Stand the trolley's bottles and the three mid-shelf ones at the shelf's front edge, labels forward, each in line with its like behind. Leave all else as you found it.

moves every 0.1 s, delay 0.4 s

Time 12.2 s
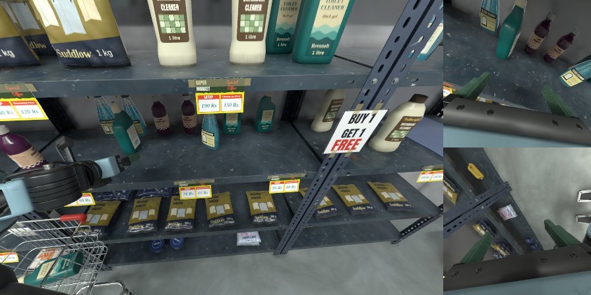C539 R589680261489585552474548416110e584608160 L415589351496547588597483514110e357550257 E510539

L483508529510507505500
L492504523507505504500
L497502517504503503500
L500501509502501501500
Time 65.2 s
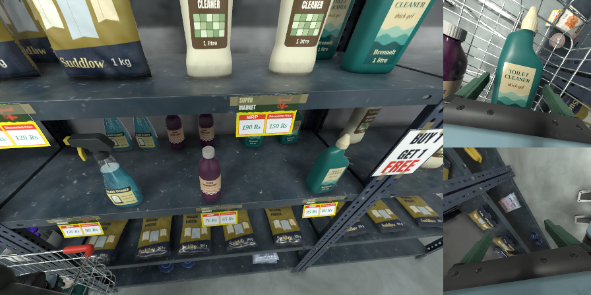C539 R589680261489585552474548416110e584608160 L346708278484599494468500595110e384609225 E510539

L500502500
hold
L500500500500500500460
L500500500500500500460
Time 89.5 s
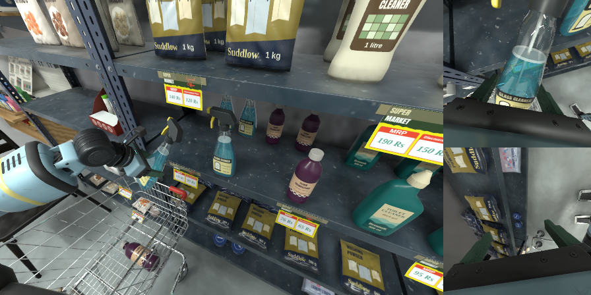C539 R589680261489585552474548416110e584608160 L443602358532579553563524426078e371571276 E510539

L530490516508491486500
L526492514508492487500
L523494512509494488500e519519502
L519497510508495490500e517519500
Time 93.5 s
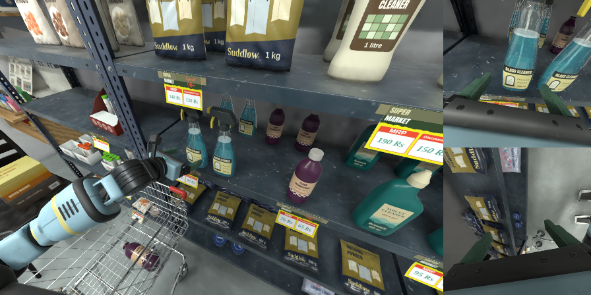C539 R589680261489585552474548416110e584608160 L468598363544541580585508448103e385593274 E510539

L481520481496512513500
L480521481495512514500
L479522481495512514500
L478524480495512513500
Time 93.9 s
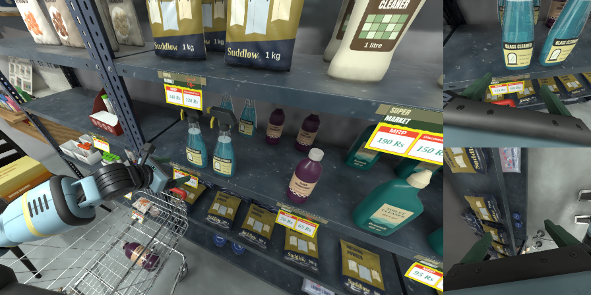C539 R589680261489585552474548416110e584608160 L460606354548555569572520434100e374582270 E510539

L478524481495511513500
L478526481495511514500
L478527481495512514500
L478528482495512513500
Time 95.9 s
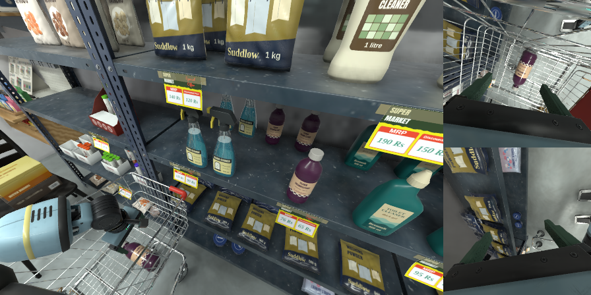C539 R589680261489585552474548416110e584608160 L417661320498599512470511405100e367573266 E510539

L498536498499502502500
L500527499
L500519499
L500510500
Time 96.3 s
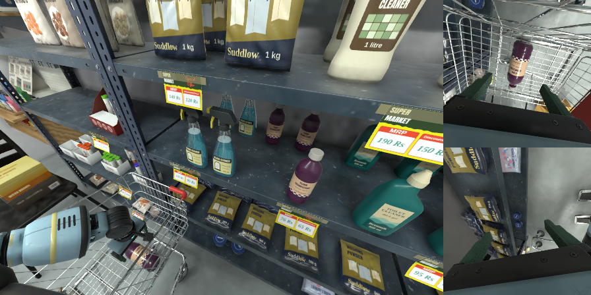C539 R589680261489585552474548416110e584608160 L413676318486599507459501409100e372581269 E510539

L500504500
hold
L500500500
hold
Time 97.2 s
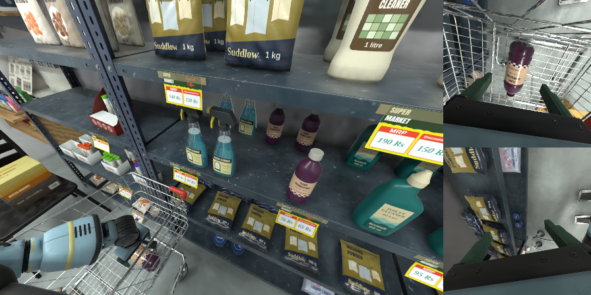C539 R589680261489585552474548416110e584608160 L413688317485599507458500409100e377588270 E510539

L494522503
L497518502
L498516502
L497516501
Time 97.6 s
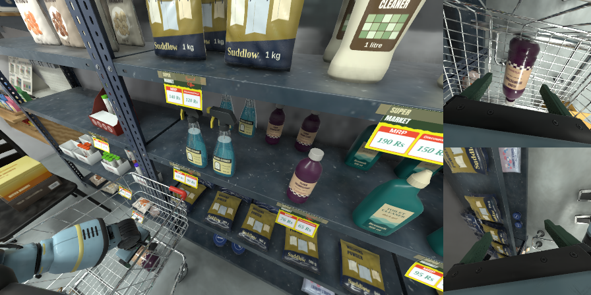C539 R589680261489585552474548416110e584608160 L409697319484598507459500409100e381592270 E510539

L498516501
L497516501
L497516501
L497515501
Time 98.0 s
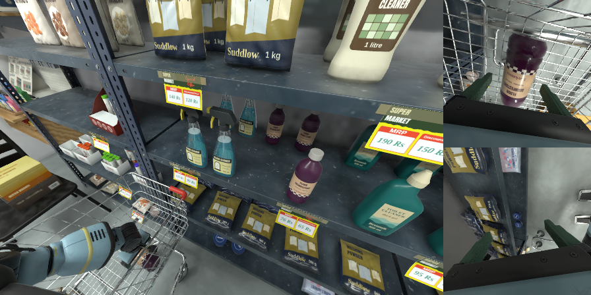C539 R589680261489585552474548416110e584608160 L408705320484599507459500409100e385597270 E510539

L498513501
L499508501
hold
hold
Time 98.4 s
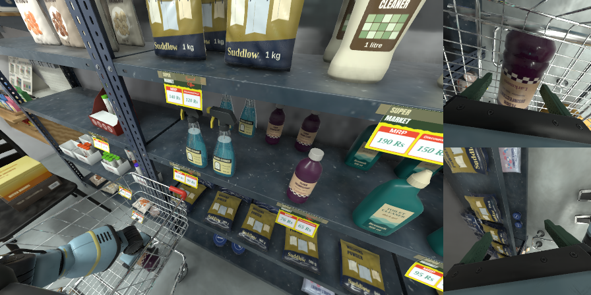C539 R589680261489585552474548416110e584608160 L407712320484599507459500409100e390601271 E510539

L500500500500500500460
L500500500500500500460
L500500500500500500460
L501500500500500500462
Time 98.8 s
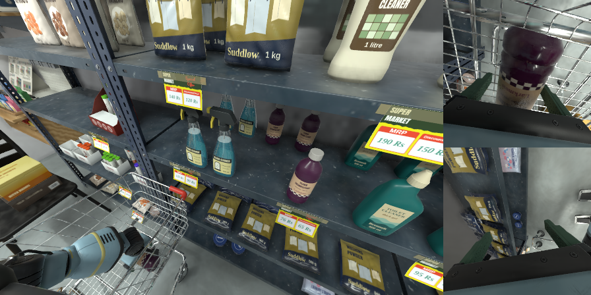C539 R589680261489585552474548416110e584608160 L406715320484599507459500409100e393603271 E510539

L500500500
hold
L500499500
L500495500
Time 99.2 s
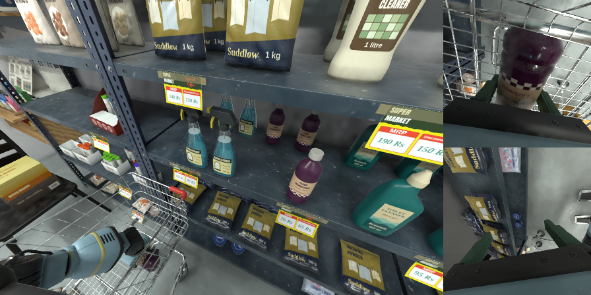C539 R589680261489585552474548416110e584608160 L406715320484599507459500409064e393603271 E510539

L500489500
L500480501
L500471500
L500467500
L500466500e479479501
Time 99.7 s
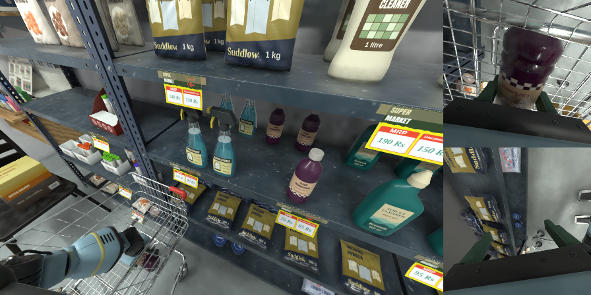C539 R589680260489585552474548416110e584608160 L406715320484598507459500409064e393602271 E510539

L500471500
L500478500
L500488500
hold
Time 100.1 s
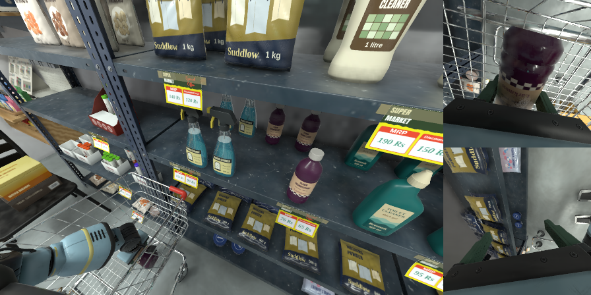C539 R589680261489585552474548416110e584608160 L406704320484598507459500409064e385596270 E510539

hold
L501491500
L501482500
L500472501
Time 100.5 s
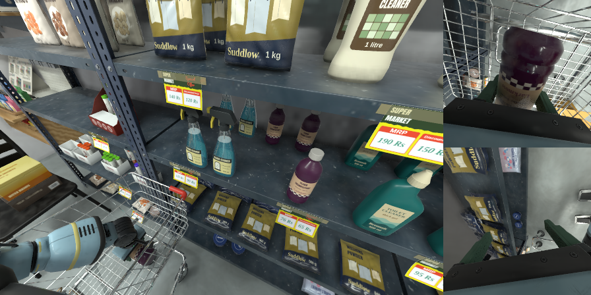C539 R589680261489585552474548416110e584608160 L406695320484598507459500409064e380591270 E510539

L500465500500501500500
L502456502502502500500
L503450502503502500500
L505446504504504501500
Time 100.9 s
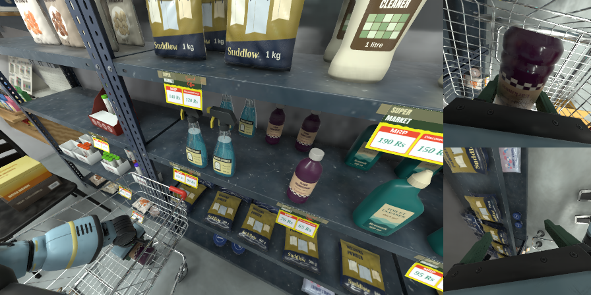C539 R589680261489585552474548416110e584608160 L407692320484598507459500409064e378589270 E510539

L508447506506506501500
L513448508509508502500
L517451509512509503500
L521456510513510503500
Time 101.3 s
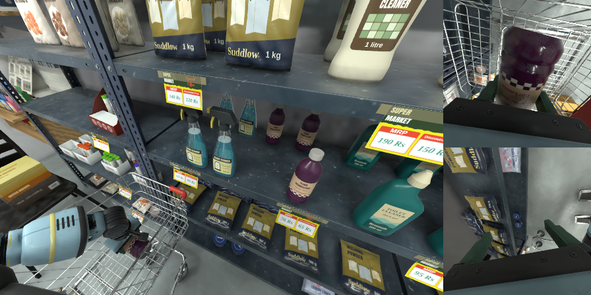C539 R589680261489585552474548416110e584608160 L407674321484598511457503410064e371579268 E510539

L523460511514511503500
L526464510514512503500
L528466510514511503500e503498507
L531467509514511503500
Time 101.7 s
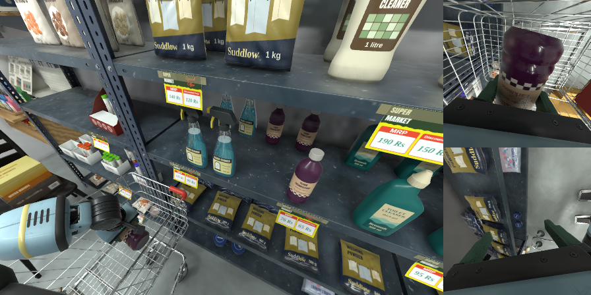C539 R589680261489585552474548416110e584608160 L412652324483595525447512416064e366571266 E510539

L533467508514512502500
L534469507514512502500
L536470507515512503500
L540471506514511503500
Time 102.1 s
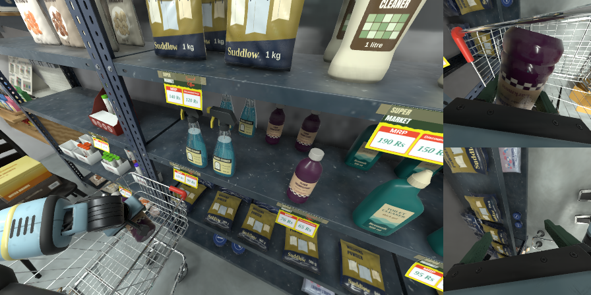C539 R589680261489585552474548416110e584608160 L423636329484587547433526430064e366569268 E510539

L542471505514511502500
L545471505514512502500
L547473504514512502500
L549474502514512502500
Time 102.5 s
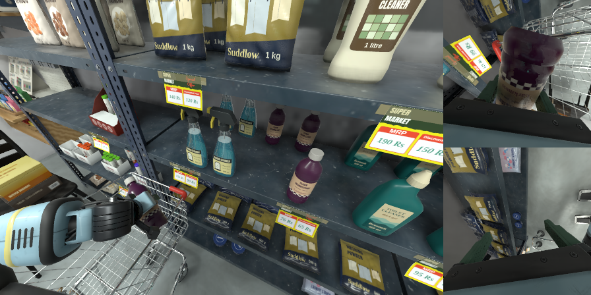C539 R589680261489585552474548416110e584608160 L438623332491574567421536450064e370573272 E510539

L551475502514513502500e531512522
L551477502513513502500e532510522
L552477502514512502500e533509521
L550479502514512502500
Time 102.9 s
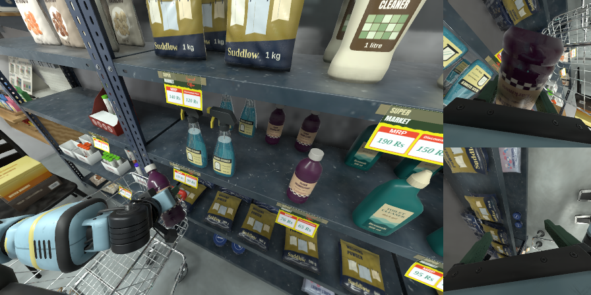C539 R589680261489585552474548416110e584608160 L457612335501558581413540472064e380580280 E510539

L549480503514513502500
L547483503513513502500
L544485503513512503500
L542486505514512503500
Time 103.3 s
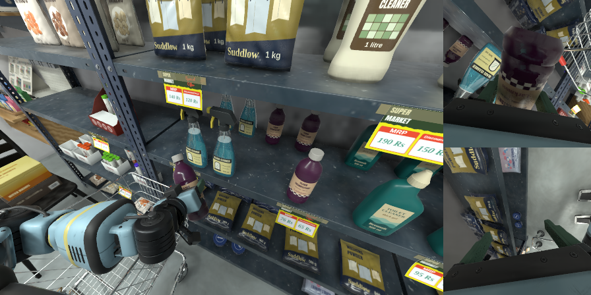C539 R589680261489585552474548416110e584608160 L479602336515541590409540497064e394585289 E510539

L539488506514512503500e518496511
L536490508514512503500e515494510
L534493509514512503500e514494509
L532495511514511502500e513495507
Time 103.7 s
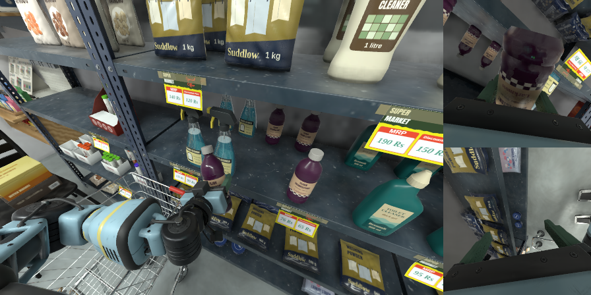C539 R589680261489585552474548416110e584608160 L500595337531523592409534522064e407587295 E510539

L530497513513511502500
L527498514512510503500
L524501515511509503500
L522503516510507502500
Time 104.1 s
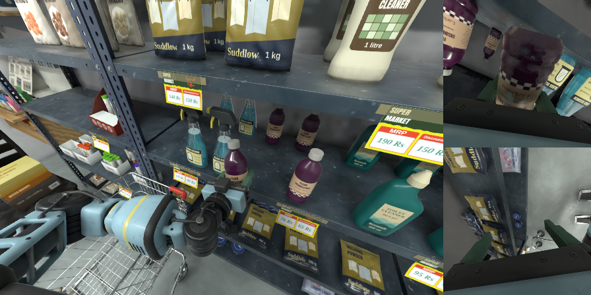C539 R589680261489585552474548416110e584608160 L516590341546505589413523544064e414585300 E510539

L519506517509506501500
L516508515507505501500
L512510513505504501500
L506511509
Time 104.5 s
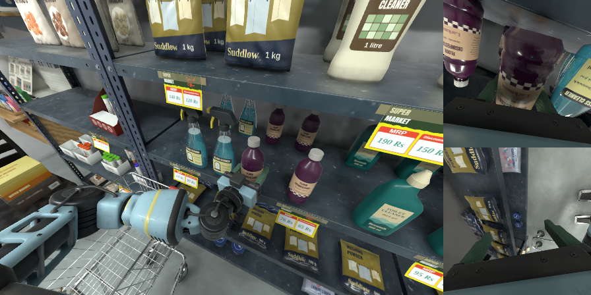C539 R589680261489585552474548416110e584608160 L528590346559491581420510559064e420584302 E510539

L502510505501501500500e505501500
L500507503
hold
hold
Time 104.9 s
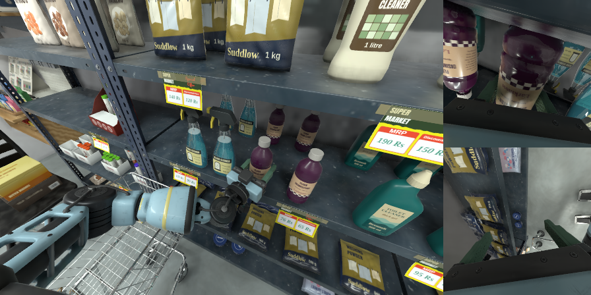C539 R589680261489585552474548416110e584608160 L536593353565483574425501566064e426585302 E510539

L499504501
L499502500499499501527
hold
L499501500499500500500
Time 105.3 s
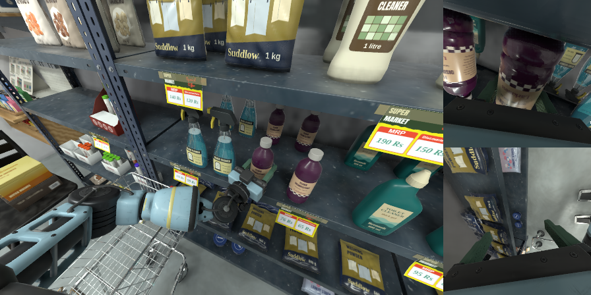C539 R589680261489585552474548416110e584608160 L537594354566482573426500567064e427585303 E510539

hold
hold
L495501495
L490501489
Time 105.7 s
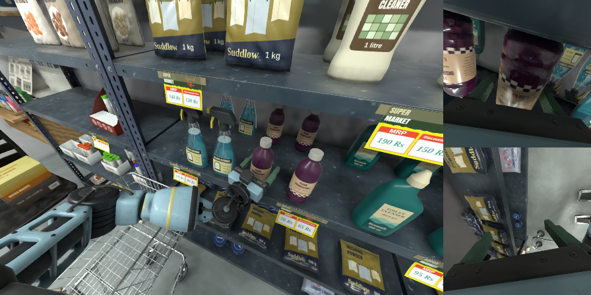C539 R589680261489585552474548416110e584608160 L537594353565483574425500566090e427585303 E510539

L483501482
L478500476
L472500469
L469499465500500500519e469502490
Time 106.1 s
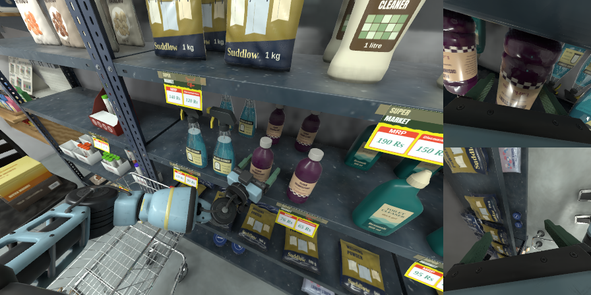C539 R589680261489585552474548416110e584608160 L535594352566483574425500567091e426585302 E510539

L472496465e472500490
L476494466e477501490
L482493470501500500500e483501491
L487494476502500500500e488502493
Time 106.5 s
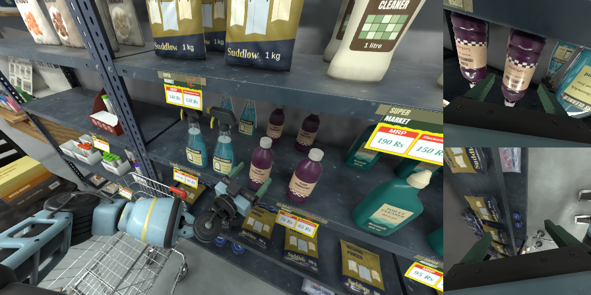C539 R589680261489585552474548416110e584608160 L525594340566483574425500567091e416587299 E510539

L492494482501500499500e493501495
L495496487
L497497494
hold
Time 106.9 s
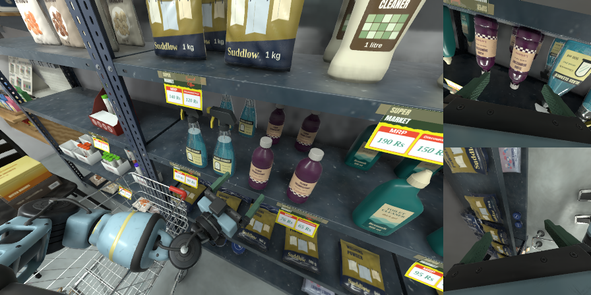C539 R589680261489585552474548416110e584608160 L516591327566483574425500566110e405587295 E510539

L500500500
hold
hold
L500500500499500500500
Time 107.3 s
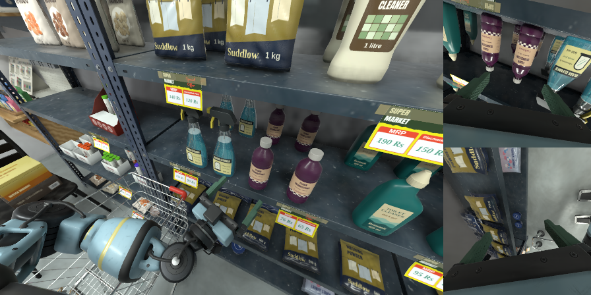C539 R589680261489585552474548416110e584608160 L514590322565482574425500566110e403587294 E510539

hold
L500500500500500500500
hold
hold
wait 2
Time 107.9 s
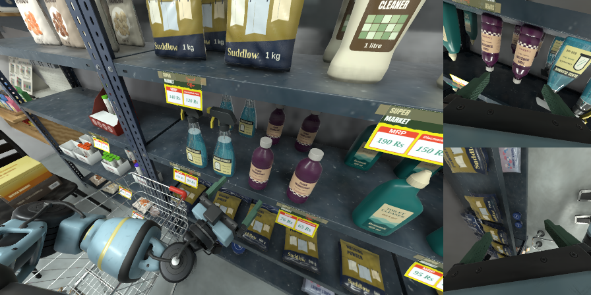C539 R589680261489585552474548416110e584608160 L514590322565483574425501566110e403587294 E510539

hold
hold
hold
hold
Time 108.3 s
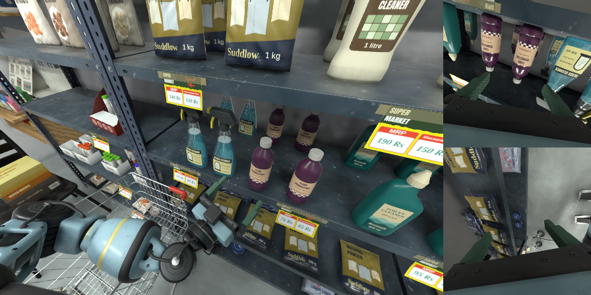C539 R589680261489585552474548416110e584608160 L514590322565483574425500566110e403587294 E510539

hold
hold
